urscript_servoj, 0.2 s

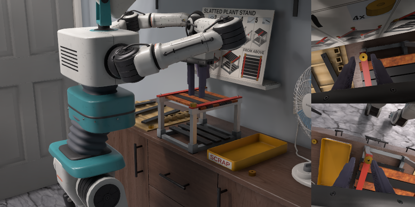R joints 112 39 -96 116 -71 90 66, 378 -135 249, 0 0 -100, -18 98 0, 42. L joints 105 18 -99 66 -82 86 -131, 601 116 251, 16 1 -99, 3 -100 0, 41. Torso joints 388. Base. Camera -528 -1361 642, 49 83 -27, 86 -51 -2
servoj([1.9519, 0.6772, -1.6832, 2.0189, -1.2475, 1.5650, 1.1440]) # right
rq_move(170) # right
servoj([1.8407, 0.3211, -1.7267, 1.1584, -1.4359, 1.5046, -2.2881]) # left
rq_move(172) # left
set_torso([0.388])
set_base([0.000, 0.000, 0.0000])

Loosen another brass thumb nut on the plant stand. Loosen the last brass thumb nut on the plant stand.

servoj([1.9641, 0.6360, -1.6978, 2.0141, -1.2364, 1.5381, 1.4286]) # right
servoj([1.8405, 0.3224, -1.7269, 1.1613, -1.4372, 1.5031, -2.2861]) # left
set_base([0.000, 0.000, 0.0002])
